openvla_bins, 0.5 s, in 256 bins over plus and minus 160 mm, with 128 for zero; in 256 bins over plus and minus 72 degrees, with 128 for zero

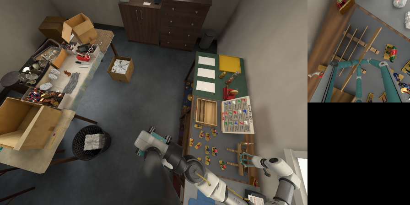R 775 498 905, 0 37 93, -98 -20 8, 3, tips 0 -6 200, 7 5 200, -8 5 200. Base. Head 30 69. Camera 1135, -1 -36 -93

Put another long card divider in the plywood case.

80 70 126 128 128 128 0 128 128 128 128 128 128 128 128 128 128 128 128 128 128
